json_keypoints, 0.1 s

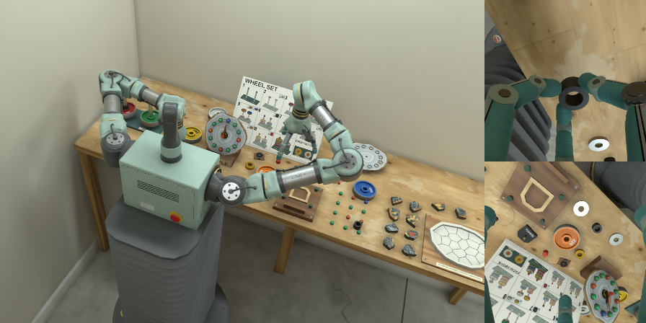R 355 -327 313, 0 0 -100, -17 99 0, 142, tips 0 -82 147, 71 41 147, -71 41 147. L 345 147 88, 0 0 -100, 98 18 0, 25, tips 0 24 146, 12 -7 142, -20 -13 147. Base. Camera -884 -488 1409, 69 19 -70, 36 -93 10
{"right": {"points": [354.3, -326.9, 432.7, 368.2, -407.0, 312.9, 340.9, -247.2, 312.6], "thumb": [0.0, -81.9, 146.7], "index": [70.8, 40.8, 146.7], "middle": [-70.7, 40.8, 146.7]}, "left": {"points": [344.3, 147.3, 208.0, 366.7, 151.3, 88.0, 322.6, 143.2, 87.9], "thumb": [0.0, 24.1, 146.5], "index": [11.5, -6.6, 142.5], "middle": [-19.8, -13.2, 146.9]}, "base": [0.0, 0.0, 0.000]}

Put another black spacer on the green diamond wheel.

{"right": {"points": [354.4, -326.5, 432.8, 368.3, -406.7, 313.0, 341.0, -246.9, 312.6], "thumb": [0.0, -81.8, 146.7], "index": [70.7, 40.8, 146.8]}, "left": {"points": [372.3, 177.9, 242.9, 386.5, 183.7, 122.9, 358.6, 172.2, 122.9], "thumb": [0.0, 16.0, 143.6], "index": [10.8, -6.4, 142.7], "middle": [-11.8, -2.1, 142.6]}, "base": [-0.1, 0.1, 0.001]}
